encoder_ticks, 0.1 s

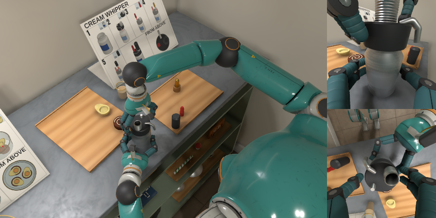R joints 126 19 -80 67 -73 91 169, 477 121 134, 0 0 -100, 8 100 1, 80, tips 0 -49 145, 12 48 147, -12 48 146. L joints 17 34 -1 130 -114 44 -114, 476 127 55, 65 -73 -19, -75 -67 0, 65, tips 0 44 145, 12 -38 147, -12 -38 146. Torso joints 433. Base. Camera -25 463 963, 47 -42 -78, -67 -74 -1
3486,2269,1143,2810,1214,3081,3974,80,0,-49,145,12,48,147,-12,48,146,2247,2438,2038,3527,749,2550,756,65,0,44,145,12,-38,147,-12,-38,146,433,0,0,2048

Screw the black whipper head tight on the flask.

3502,2269,1158,2793,1222,3104,3898,81,0,-50,145,12,49,147,-12,48,146,2246,2437,2038,3525,748,2549,756,50,0,16,140,12,-16,142,-12,-15,142,433,0,0,2048
